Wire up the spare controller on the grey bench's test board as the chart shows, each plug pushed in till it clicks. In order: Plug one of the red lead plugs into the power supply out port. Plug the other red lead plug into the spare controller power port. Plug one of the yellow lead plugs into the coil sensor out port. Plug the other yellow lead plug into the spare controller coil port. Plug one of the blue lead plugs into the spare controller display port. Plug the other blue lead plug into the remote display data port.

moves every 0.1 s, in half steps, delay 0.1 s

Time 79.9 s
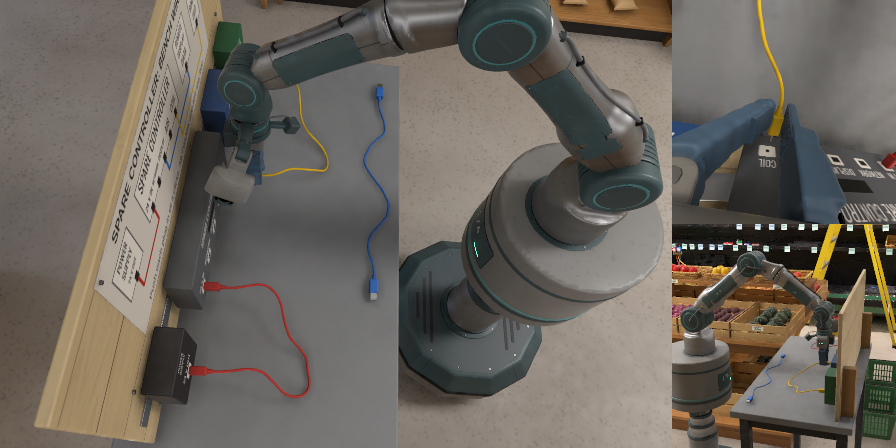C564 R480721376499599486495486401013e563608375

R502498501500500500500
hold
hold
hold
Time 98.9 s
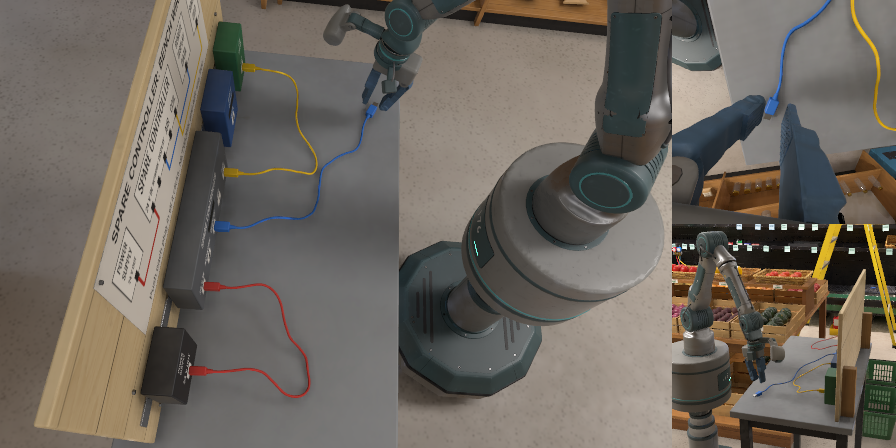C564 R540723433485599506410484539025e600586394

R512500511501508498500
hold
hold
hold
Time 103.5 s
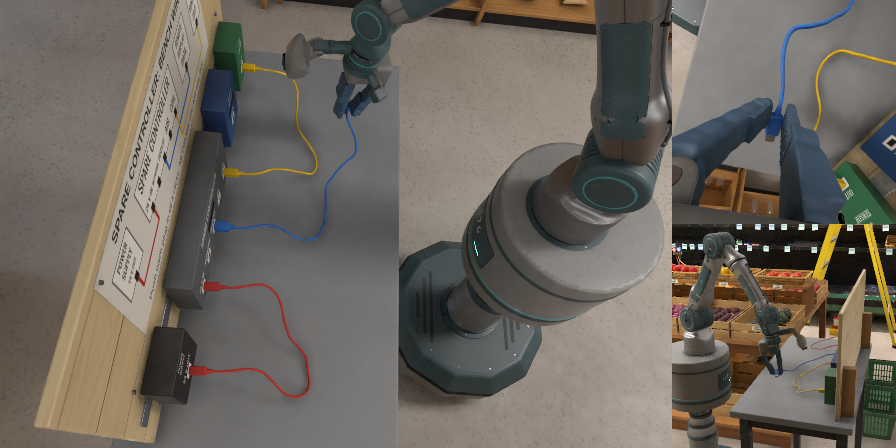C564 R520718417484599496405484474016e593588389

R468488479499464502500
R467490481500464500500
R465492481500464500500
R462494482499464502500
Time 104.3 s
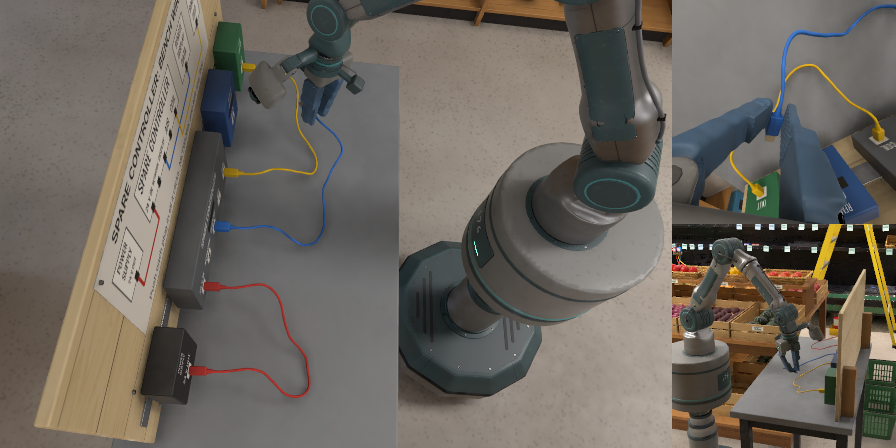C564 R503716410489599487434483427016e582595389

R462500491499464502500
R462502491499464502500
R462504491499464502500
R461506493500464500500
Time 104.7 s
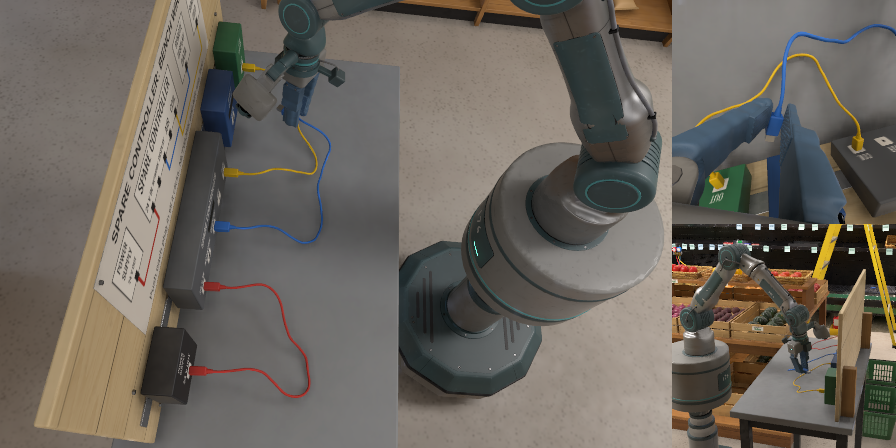C564 R496716408492598484453482413016e576599390

R462506496500464500500
R463506497499464502500
R465508498499466502500
R467508498500468500500
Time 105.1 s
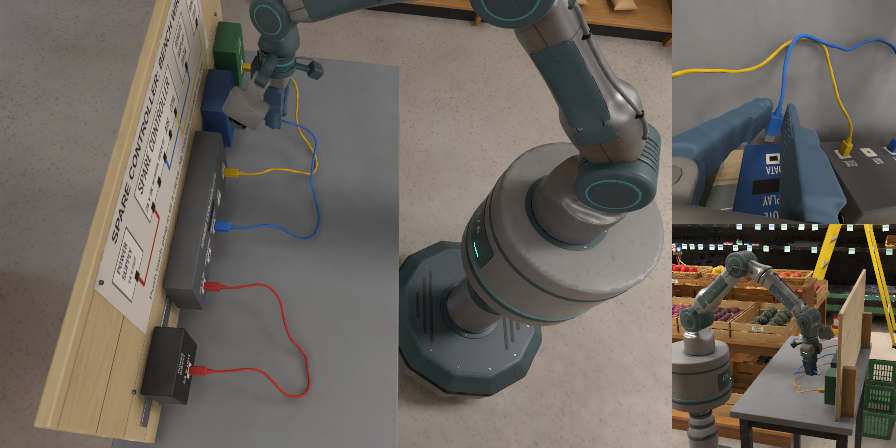C564 R486719408497598482482482403016e567608392

R474508498500474500500
R483504498500482500500
R494500499
hold
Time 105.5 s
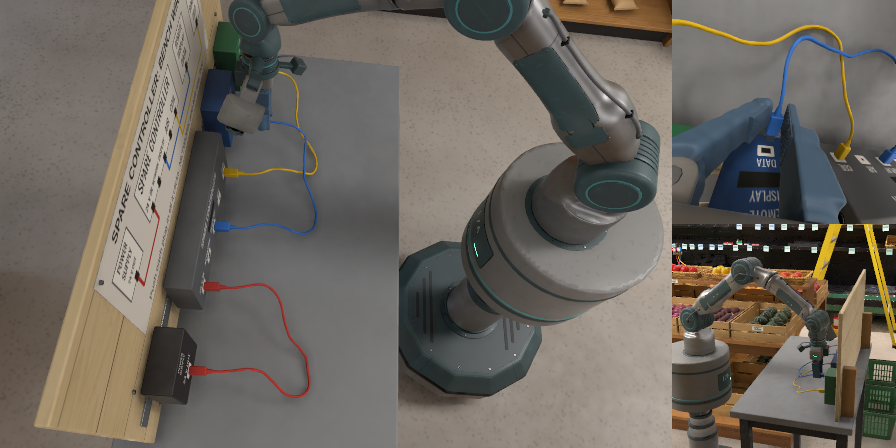C564 R481720408500598482496482402016e562613392

hold
hold
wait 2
R492498498
R482498500
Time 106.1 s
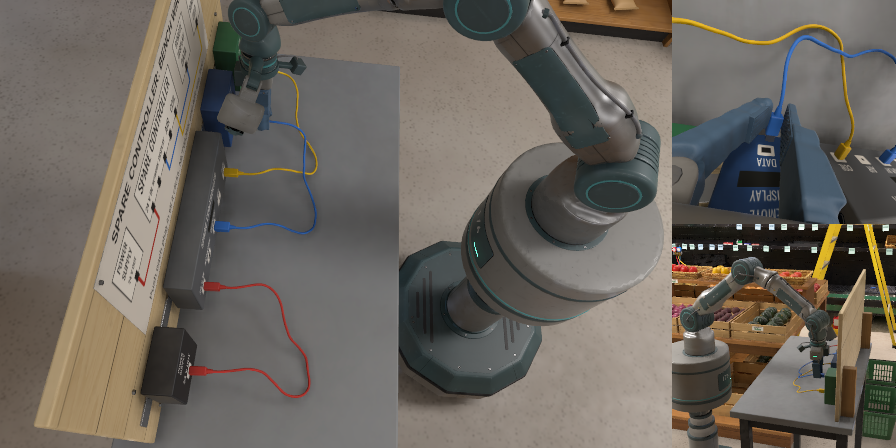C564 R481720408500598482496482402016e562614392

R482498500
R485498499
R489498499
R489498499
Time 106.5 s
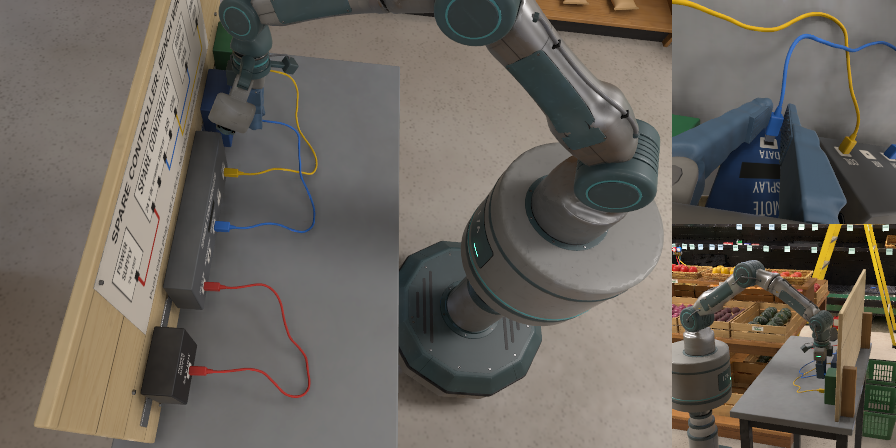C564 R477720408500598482496482402016e560617393

R488496498
R482496500501500503500
R479496501
R481496501
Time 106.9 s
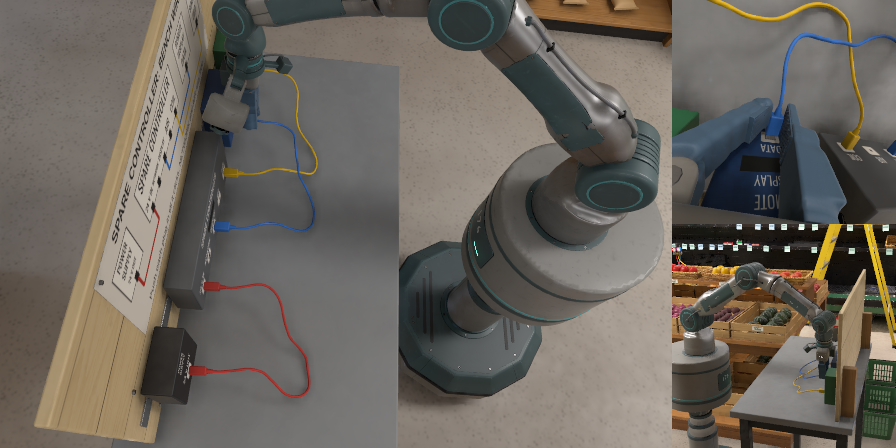C564 R475721408500598482496482402016e558619393

R482496500
hold
R494496499
R497496501
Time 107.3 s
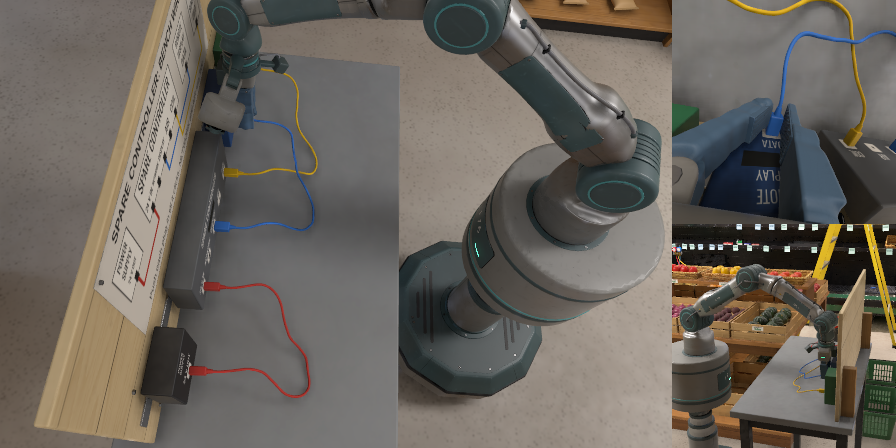C564 R474721408500598481496481402016e557620393

R500496500
R504496500
hold
hold
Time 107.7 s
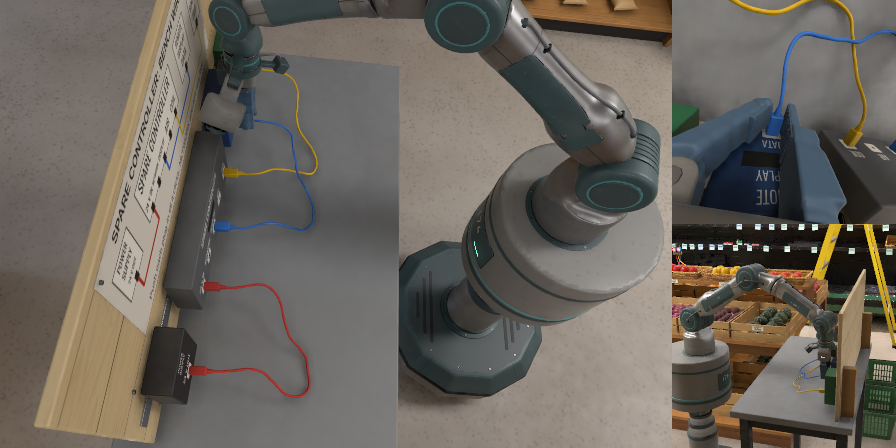C564 R474721408499598482496482402016e558619393

R503496499500500500512
hold
hold
hold
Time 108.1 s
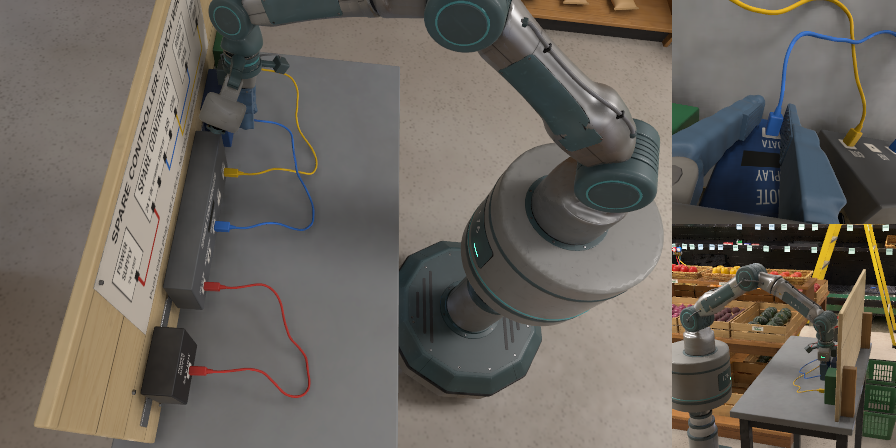C564 R474721408500598481496481402028e558619393

hold
hold
R504478500
R509456500
R523434499
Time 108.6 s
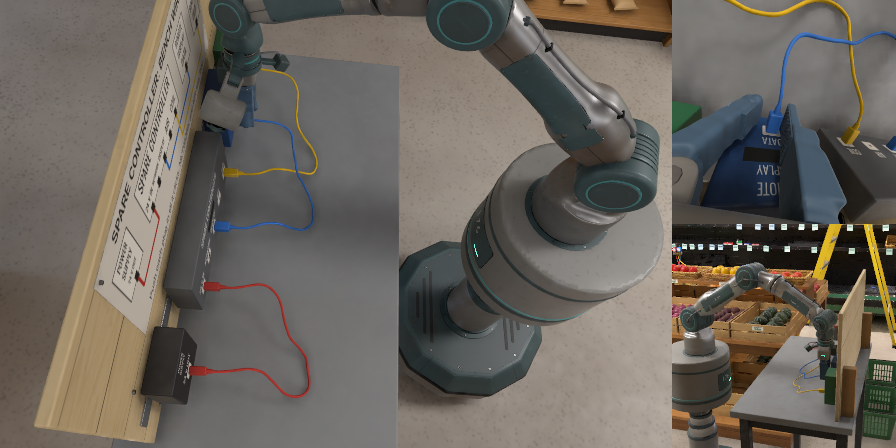C564 R474718408499598482496482402028e558618393

R542426497500500500540
R561428496500500500540
R575438494500500500540
R578444493501500498540
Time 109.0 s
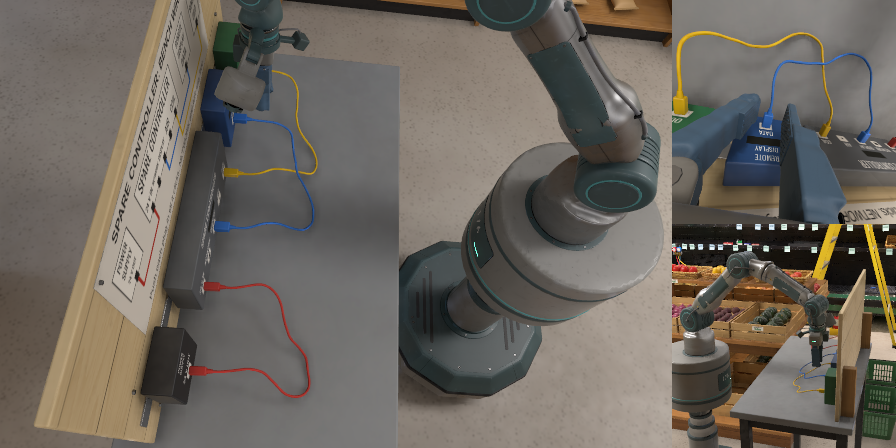C564 R484703408499598482496482402040e568607391

R571450494501500498538
R553462494
R537474494
R520486497
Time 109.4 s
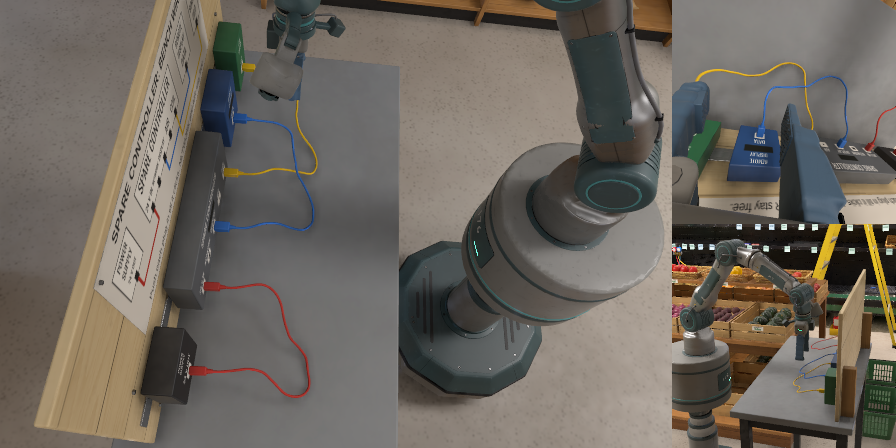C564 R497694407498598482496482402090e581595388

hold
hold
hold
hold
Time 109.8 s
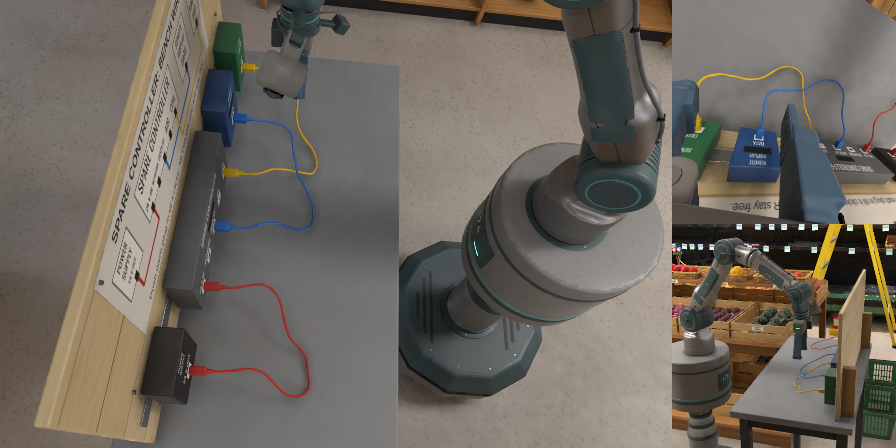C564 R499693407499598482496482402089e582594387

hold
hold
hold
hold
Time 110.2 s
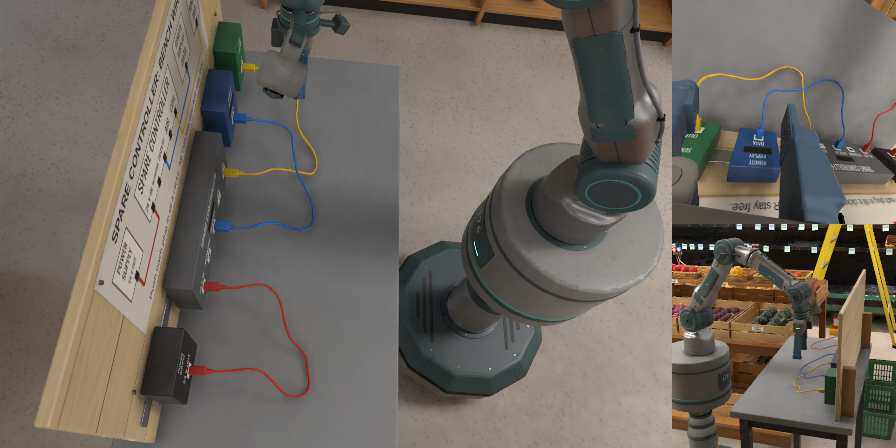C564 R499693407499598482496482402089e582594387

hold
hold
hold
hold
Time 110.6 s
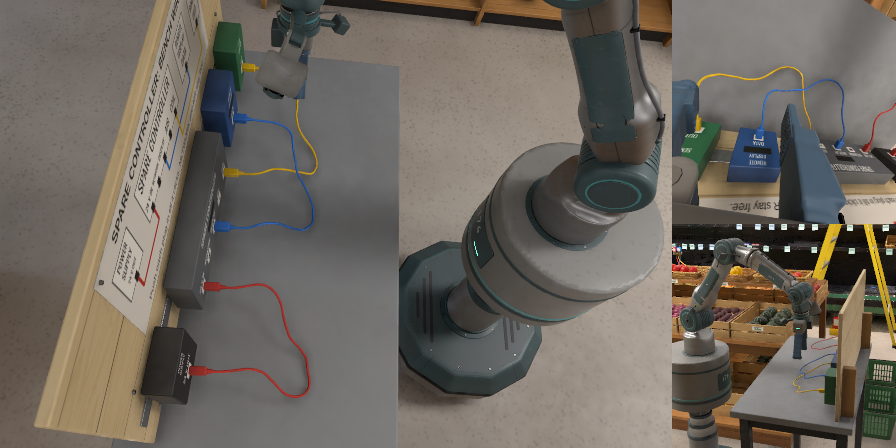C564 R499693407499598482496482402089e582594387

done
